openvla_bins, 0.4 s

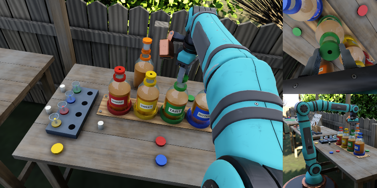R 168 -71 740, -9 72 69, -61 51 -61, 41. Camera 691, 9 -72 -69

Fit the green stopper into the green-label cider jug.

128 129 129 128 128 128 70
